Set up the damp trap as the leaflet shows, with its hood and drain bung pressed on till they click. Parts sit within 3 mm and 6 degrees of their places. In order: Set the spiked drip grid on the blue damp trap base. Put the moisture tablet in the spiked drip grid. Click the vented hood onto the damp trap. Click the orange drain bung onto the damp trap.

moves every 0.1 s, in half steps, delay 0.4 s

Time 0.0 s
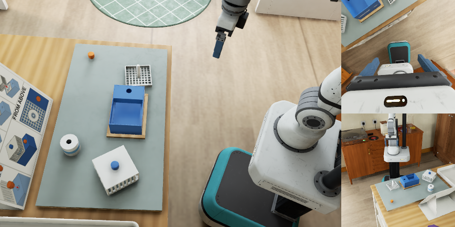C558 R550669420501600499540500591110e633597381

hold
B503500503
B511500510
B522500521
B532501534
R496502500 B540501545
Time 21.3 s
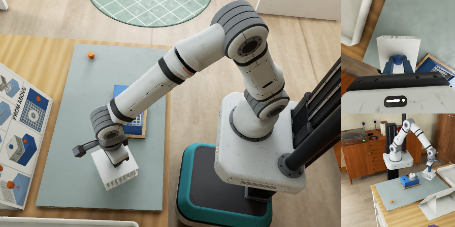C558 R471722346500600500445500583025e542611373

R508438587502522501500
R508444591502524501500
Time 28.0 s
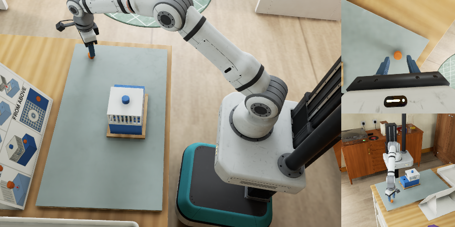C558 R433741471501600500456500590048e511649432

R501536498498500499460
R500518500500500500460
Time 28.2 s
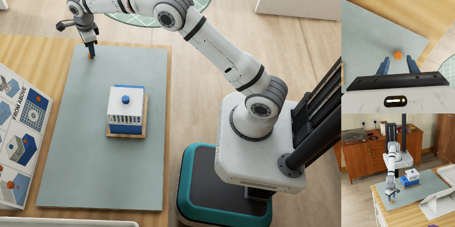C558 R433741471500600500456500590048e511649432

R500506500500500500461
hold
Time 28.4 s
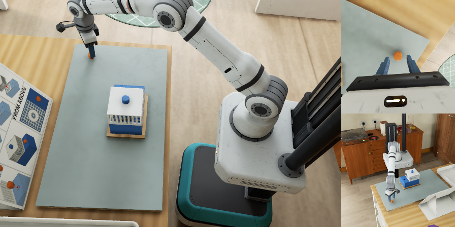C558 R434744471500600500456500590048e511649432

hold
hold
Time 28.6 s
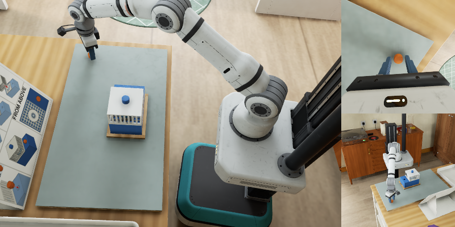C558 R433747471501600499456501590034e510651432

hold
hold
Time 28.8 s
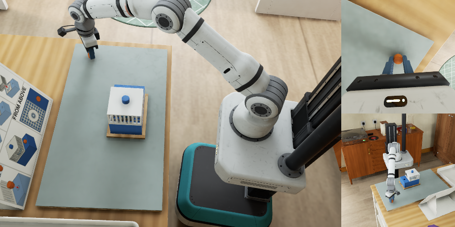C558 R434747471501600500456501590024e510652432

R504476497500498500500
R509452491500494500500
R528438467500482500500
R551442438500472500500
R565446423500466500500
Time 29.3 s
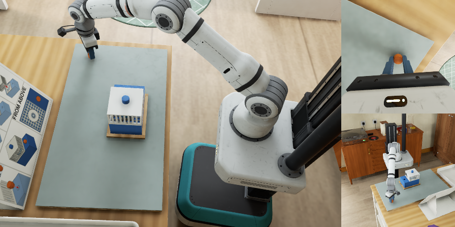C558 R433747471501600500456501590024e510652432

R570452416501466498500
R571462415499466497500
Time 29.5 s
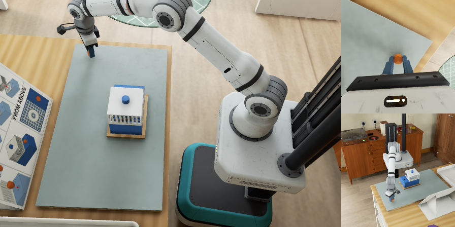C558 R434743470501600500454501589024e511649431

R572466413499464497500
R574468414498464499500
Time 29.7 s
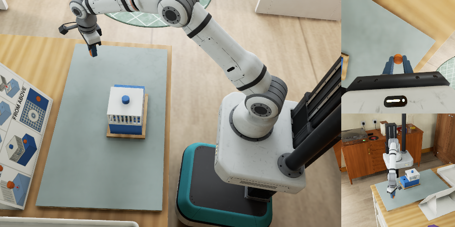C558 R439737464500600500446500584024e516640427

R572472413500464500500
R572476413500466500500
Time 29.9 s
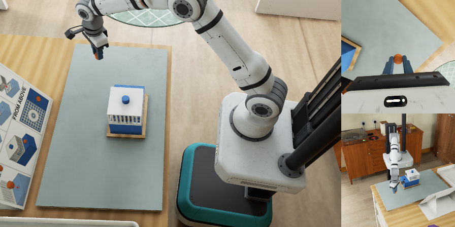C558 R446732455500600500436500577024e522630422

R572480413498466499500
R566488421499468497500
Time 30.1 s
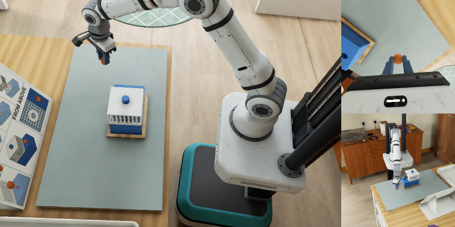C558 R453728446501600500427500568024e528622416

R556496432499472497500
R539508452498480499500
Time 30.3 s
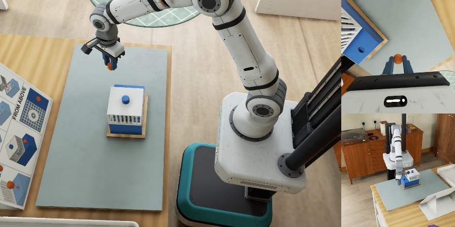C558 R461725437500600500418500558024e535615411

R523512471498488499500
R510510489500494500500
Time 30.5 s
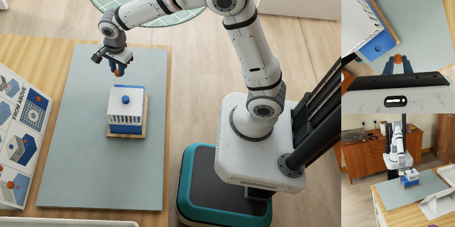C558 R468723428500600500412500547024e542610406

R502504496500498500500
hold
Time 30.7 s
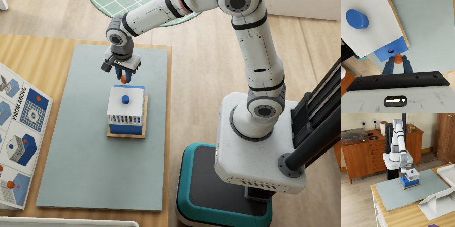C558 R474722420501600500407501538024e547607403

hold
R498512499
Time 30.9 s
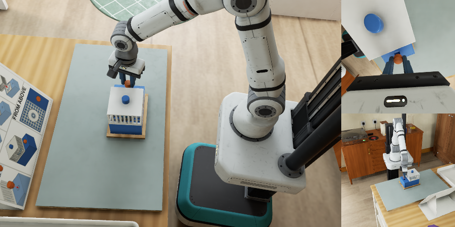C558 R477724417501600500406501533024e548607401

R498524499
R498526499
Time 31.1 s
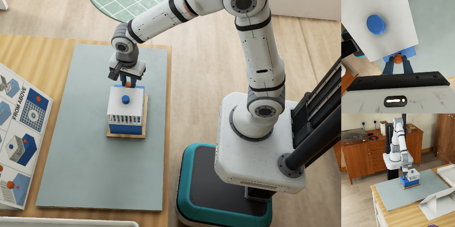C558 R477724417501600500405501532024e548607401

R500522500
R500522500
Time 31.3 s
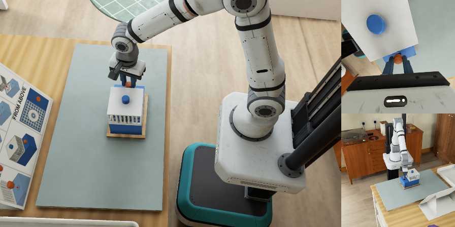C558 R477724417501600500405501532024e548607401

R500526500
R500526500
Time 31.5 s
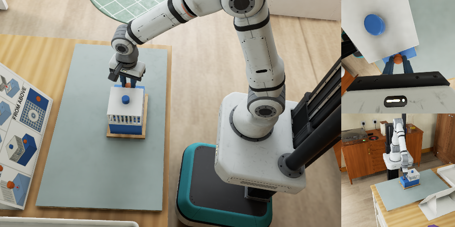C558 R477727417501600500405501532024e546607402

hold
R500506500
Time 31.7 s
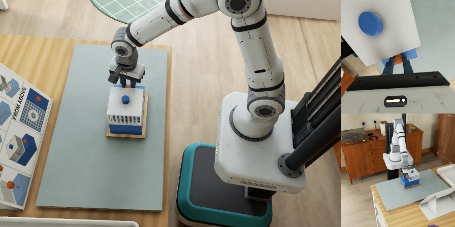C558 R477729417501600500405501532024e545608402

R500498500
R500496500
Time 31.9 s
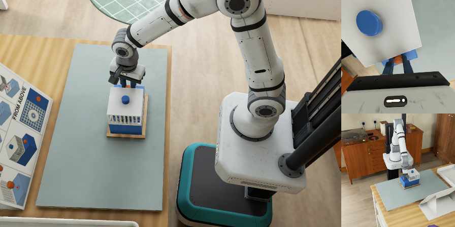C558 R477730417500600500405500532024e544608402

hold
hold
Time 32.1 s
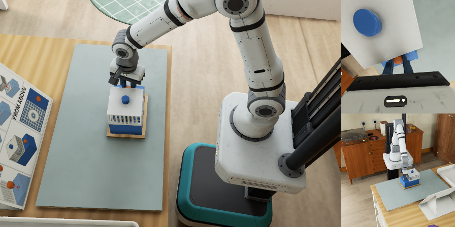C558 R477731417500600500405500532024e544609402

R500498500
R500500500500500500513
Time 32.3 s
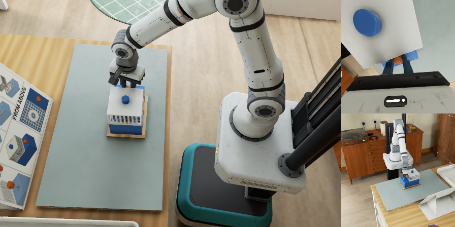C558 R477731417501600500405501532024e544609402

hold
R500500500
hold
R500498500
